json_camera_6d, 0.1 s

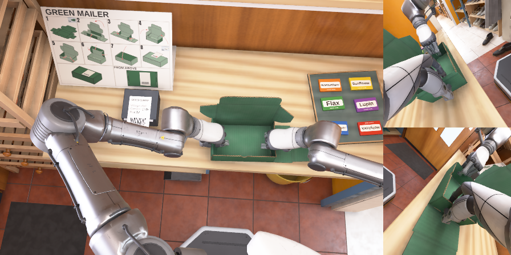R 281 65 1270, 1 16 99, -100 -7 2, 0, tips 19 48 120, 20 63 128, 7 48 67, -12 38 89. L 73 61 1257, 7 32 94, -100 2 6, 2, tips 18 -39 123, 19 -64 122, 7 -49 66, -11 -46 60. Base. Camera 1246, -1 -33 -94
{"right": {"position": [0.281, 0.065, 1.270], "rotation": [-0.073, 0.985, -0.156, -0.997, -0.070, 0.025], "gripper": 0.000, "thumb": [0.019, 0.048, 0.120], "index": [0.020, 0.063, 0.128], "middle": [0.007, 0.048, 0.067], "ring": [-0.012, 0.038, 0.089]}, "left": {"position": [0.073, 0.061, 1.257], "rotation": [0.001, 0.946, -0.325, -0.998, 0.023, 0.064], "gripper": 0.002, "thumb": [0.018, -0.039, 0.123], "index": [0.019, -0.064, 0.122], "middle": [0.007, -0.049, 0.066], "ring": [-0.011, -0.046, 0.060]}, "base": [0.000, 0.000, 0.000]}

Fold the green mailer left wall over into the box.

{"right": {"position": [0.281, 0.065, 1.271], "rotation": [-0.074, 0.984, -0.162, -0.997, -0.070, 0.026], "gripper": 0.000, "thumb": [0.022, 0.060, 0.113], "index": [0.021, 0.052, 0.123], "middle": [0.007, 0.048, 0.068], "ring": [-0.012, 0.040, 0.093]}, "left": {"position": [0.073, 0.062, 1.259], "rotation": [0.001, 0.944, -0.329, -0.997, 0.025, 0.068], "gripper": 0.000, "thumb": [0.019, -0.053, 0.117], "index": [0.021, -0.054, 0.118], "middle": [0.007, -0.048, 0.068], "ring": [-0.011, -0.046, 0.061]}, "base": [0.000, 0.000, 0.000]}
